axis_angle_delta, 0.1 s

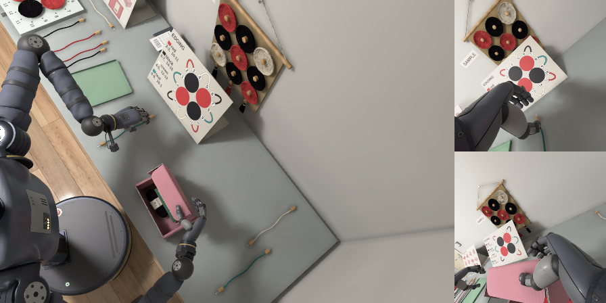R 557 -70 1016, -17 95 -27, 98 18 4, 46, tips 15 16 125, 21 77 125, 4 77 125, -13 78 122, -27 80 109. L 460 305 952, 30 12 -95, -91 -26 -33, 42, tips 16 -18 124, 21 -75 125, 4 -75 125, -12 -76 122, -28 -78 109. Camera 451 -253 2169, 25 28 -93, 94 -29 17

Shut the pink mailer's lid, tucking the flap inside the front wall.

right position: 0.2 -0.1 -0.4; rotation: -0.72 -0.69 -0.02 0.3; gripper: 4.4; thumb: -0.9 0.2 -0.1; index: 0.0 0.0 0.0; middle: 0.0 0.0 -0.1; ring: 0.0 0.0 0.0; little: 0.0 0.0 0.0
left position: 0.1 0.0 0.0; gripper: 4.2; middle: 0.0 0.0 0.0; little: 0.0 0.0 0.0
